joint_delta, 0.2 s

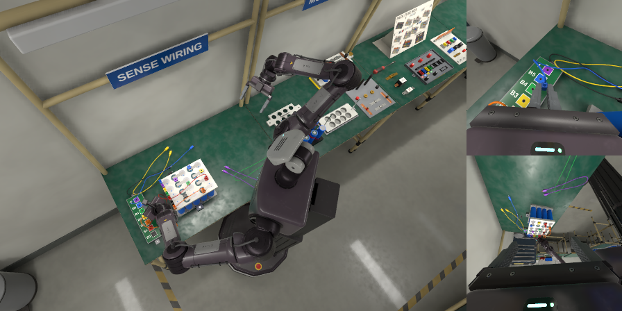R joints 32 147 -62 122 -19 68 46, 268 -420 446, 23 63 -74, -94 34 0, 110. L joints 71 26 -123 70 -5 -29 -64, 650 136 78, 71 -12 -70, -16 -99 0, 11. Torso joints 832. Base. Camera 183 390 1560, 7 -42 -91, -95 -30 7

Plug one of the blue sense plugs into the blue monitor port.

R499499500499500500500500 L500499501498499502501489 B500500500
